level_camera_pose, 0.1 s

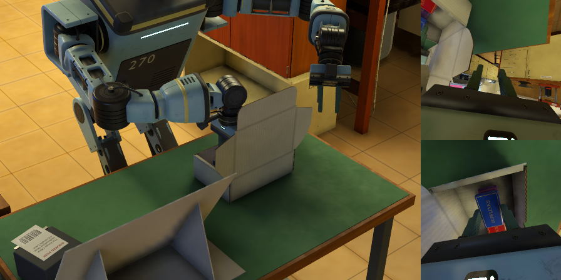R 48 1074 1600, -1 100 0, -62 -1 78, 44. L 322 951 1662, -9 62 -78, 99 -1 -12, 35. Base. Camera 1145, 0 54 84, 100 0 0
R512768650499600500438499578044 L581738666491562422599499488035 B500500500

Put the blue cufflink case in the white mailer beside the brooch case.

R512775650499600500438500578036
